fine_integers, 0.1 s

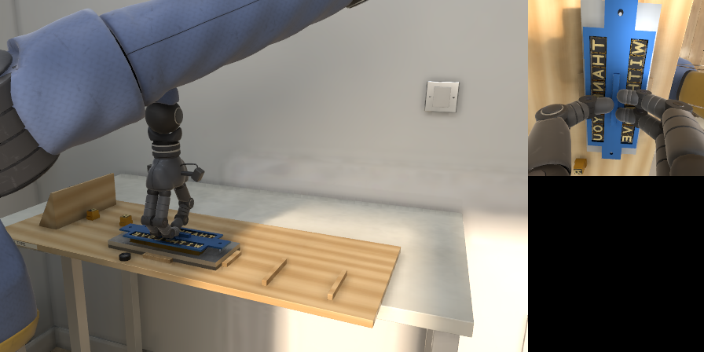R 553 -111 56, 2 -2 -100, -100 -5 -2, 3, tips 0 -15 158, 15 10 160, -15 10 160. Base. Camera -232 -723 447, 87 42 -26, 44 -90 1
55307,-11094,5621,-22720,21665,-396,278,0,-1483,15842,1517,1046,15959,-1517,1044,15954,0,0,0

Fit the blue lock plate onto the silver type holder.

55311,-11097,5385,-22718,21664,-399,0,0,-315,15084,1517,216,15507,-1517,137,15448,5,0,-2
